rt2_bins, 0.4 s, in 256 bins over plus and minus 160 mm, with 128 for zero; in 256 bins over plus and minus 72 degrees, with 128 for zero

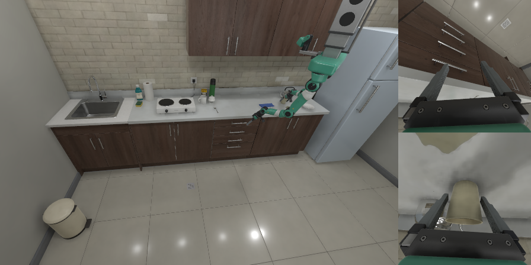R 333 -585 935, 39 -44 -81, 76 66 0, 80. L 429 199 912, 48 0 -88, 0 100 0, 80. Base. Camera -165 1784 1983, 51 -60 -61, -75 -66 4

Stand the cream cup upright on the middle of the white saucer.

0 132 124 127 128 128 128 0 128 128 128 128 128 128 0 128 128 128
